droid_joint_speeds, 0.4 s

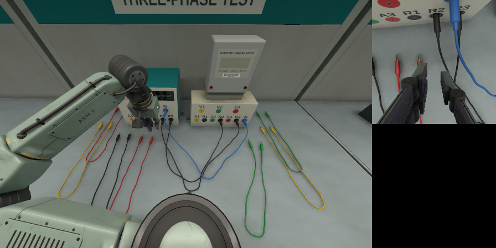R joints -88 97 62 127 -106 -98 -36, 587 132 115, 21 -3 -98, -11 -99 1, 19. Torso joints 596. Base. Head 0 46. Camera 237 0 487, 70 0 -72, 0 -100 0

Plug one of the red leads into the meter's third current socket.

[-0.15, -0.14, 0.06, -0.01, 0.11, -0.02, 0.23, 0.84, 0.000, 0.000, 0.000, 0.000, 0.00, 0.00]
